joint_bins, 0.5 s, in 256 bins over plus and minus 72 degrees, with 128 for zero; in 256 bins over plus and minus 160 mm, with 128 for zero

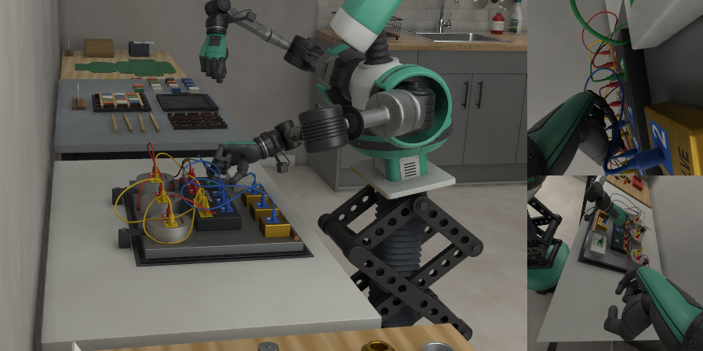R joints 115 85 -77 101 120 -100 -42, 401 -373 263, -13 -15 -98, 36 92 -19, 11, tips 17 28 106, 17 66 108, 7 43 74, -10 40 66, -22 39 59. L joints 100 32 -110 128 12 -96 44, 499 78 92, 59 60 -54, -75 66 -9, 1, tips 18 -34 106, 19 -56 108, 7 -44 64, -10 -43 57, -21 -41 52. Torso joints 192. Base. Camera 863 1913 680, -24 -93 -29, -97 24 4

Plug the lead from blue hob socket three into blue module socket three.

128 128 128 128 128 128 128 30 128 128 128 128 128 128 128 128 128 128 128 128 128 128 128 127 127 127 127 126 128 128 0 128 128 128 128 128 128 128 128 128 128 128 128 128 128 128 128 128 128 128
